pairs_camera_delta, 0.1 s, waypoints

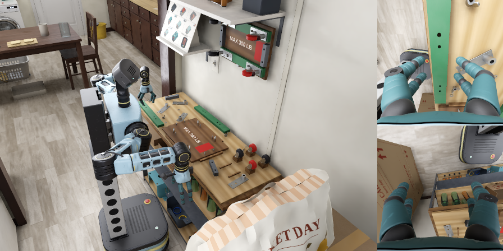R -32 294 1334, -1 82 57, -37 -53 77, 112, tips 19 -66 131, 19 66 131, -19 66 131, -19 -66 131. L -293 -170 2074, 0 83 56, 88 -27 39, 57, tips 19 37 131, 19 -36 131, -19 -36 131, -19 37 131. Base. Camera 1129, 1 -82 -57

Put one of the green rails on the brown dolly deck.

R: position x=+0 y=+0 z=+0 | L: position x=-4 y=-1 z=+4 rotation rx=+0.4 ry=-1.1 rz=-0.6 grip=+1 thumb thumb_x=+0 thumb_y=+0 thumb_z=+0 index index_x=+0 index_y=+0 index_z=+0 middle middle_x=+0 middle_y=+0 middle_z=+0 ring ring_x=+0 ring_y=+0 ring_z=+0 | base forward=+0 left=+0 turn_left=+0.0
